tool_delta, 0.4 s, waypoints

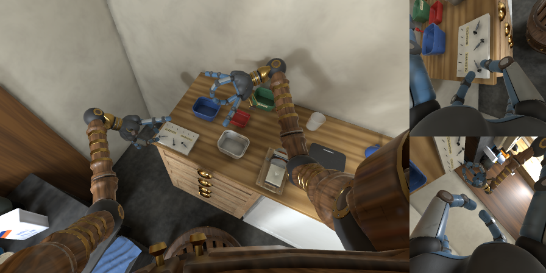R 31 653 589, -90 37 -22, -36 -93 -9, 15, tips 0 -17 163, 146 0 157, 0 17 163, -146 0 157. L -244 853 527, 74 66 11, 15 0 -99, 24, tips 0 22 179, 145 0 158, 0 -22 179, -145 0 158. Base. Head -13 58. Camera 910, 0 85 52, 100 0 0

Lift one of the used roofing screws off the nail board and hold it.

R500500500500500500501t500500500i500500499m500501500r500500499 L498495506500500500501t500500500i500500500m500500500r500500500 E500500
